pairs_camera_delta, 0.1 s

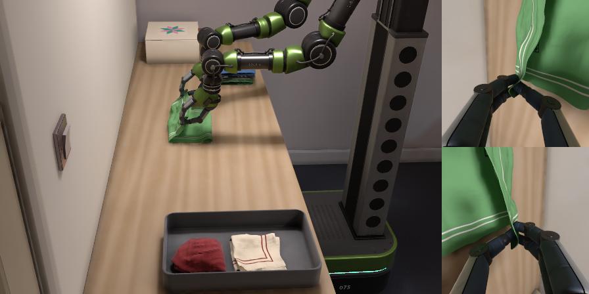R -141 -209 1983, -68 66 34, -73 -56 -39, 0, tips 0 -4 144, 12 4 146, -12 3 146. L -125 -92 1786, -68 66 34, 73 56 39, 0, tips 0 5 146, 12 -3 147, -12 -4 147. Base. Camera 914, 1 -86 -51

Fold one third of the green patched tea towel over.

R: position x=+9 y=+7 z=+4 thumb thumb_x=+0 thumb_y=+23 thumb_z=-14 index index_x=+0 index_y=-20 index_z=-11 middle middle_x=+0 middle_y=-20 middle_z=-11 | L: position x=+9 y=+6 z=+4 grip=+1 thumb thumb_x=+0 thumb_y=-26 thumb_z=-17 index index_x=+0 index_y=+22 index_z=-12 middle middle_x=+0 middle_y=+21 middle_z=-12 | base forward=+0 left=+0 turn_left=+0.0
